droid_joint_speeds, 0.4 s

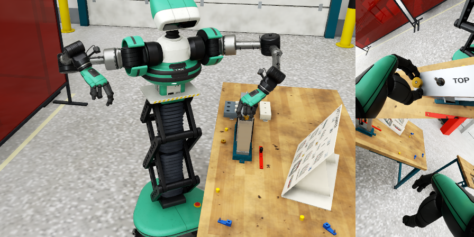R joints 109 110 -78 116 113 -85 -25, 311 -428 350, -2 -1 -100, 82 57 -2, 68, tips 15 5 124, 24 88 125, 6 88 125, -9 40 66, -21 39 59. L joints 106 56 -107 93 133 -70 -70, 455 181 222, -2 0 -100, 13 99 -1, 28, tips 15 -25 124, 24 -69 125, 6 -68 125, -10 -41 65, -21 -39 59. Torso joints 345. Base. Camera 1678 -653 1012, -81 33 -49, 38 93 0

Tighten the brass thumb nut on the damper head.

[0.00, 0.00, 0.00, 0.00, 0.00, 0.00, 0.00, 0.29, 0.000, 0.000, 0.000, 0.000, 0.000, 0.000, 0.000, 0.000, 0.000, 0.000, 0.000, 0.000, 0.000, 0.000, 0.000, 0.46, 0.41, -0.42, 0.83, -1.18, 0.90, 2.40, 0.71, 0.000, 0.000, 0.000, 0.000, 0.000, 0.000, 0.000, 0.000, 0.000, 0.000, 0.000, 0.000, 0.000, 0.000, 0.000, 0.001, 0.000, 0.000, 0.000]
